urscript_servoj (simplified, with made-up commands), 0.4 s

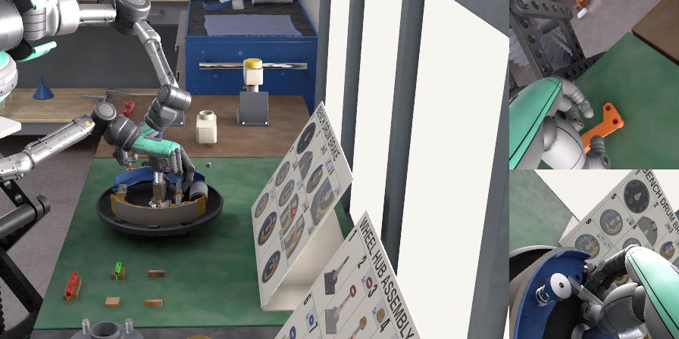R joints 50 6 -73 95 -5 -71 49, 498 145 82, 39 -3 -92, 82 47 33, 9, tips 15 35 124, 23 59 125, 6 60 125, -10 42 56, -22 42 51. L joints 88 73 -111 111 109 -84 -126, 283 296 23, 1 0 -100, 93 38 1, 14, tips 17 -26 106, 18 -67 107, 7 -44 74, -10 -40 66, -21 -39 59. Torso joints 273. Base. Camera 1338 -1214 800, -40 83 -39, 90 44 2
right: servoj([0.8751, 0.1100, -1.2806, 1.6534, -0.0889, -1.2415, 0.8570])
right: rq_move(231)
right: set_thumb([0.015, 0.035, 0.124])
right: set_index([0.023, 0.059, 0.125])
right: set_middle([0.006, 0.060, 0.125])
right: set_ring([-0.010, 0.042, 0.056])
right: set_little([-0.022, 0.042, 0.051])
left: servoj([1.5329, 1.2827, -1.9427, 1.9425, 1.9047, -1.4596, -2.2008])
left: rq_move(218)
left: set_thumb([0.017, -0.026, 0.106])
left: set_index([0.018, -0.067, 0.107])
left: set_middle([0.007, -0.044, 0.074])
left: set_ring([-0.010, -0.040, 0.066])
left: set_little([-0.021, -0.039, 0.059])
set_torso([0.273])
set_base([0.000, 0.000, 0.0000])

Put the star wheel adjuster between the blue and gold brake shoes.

right: servoj([0.8736, 0.1114, -1.2818, 1.6539, -0.0925, -1.2395, 0.8603])
right: rq_move(227)
right: set_thumb([0.015, 0.034, 0.124])
right: set_index([0.024, 0.060, 0.126])
right: set_middle([0.006, 0.061, 0.125])
right: set_ring([-0.010, 0.042, 0.057])
left: set_index([0.017, -0.067, 0.107])
left: set_middle([0.006, -0.043, 0.074])
left: set_little([-0.022, -0.039, 0.059])
set_base([0.000, 0.000, 0.0005])
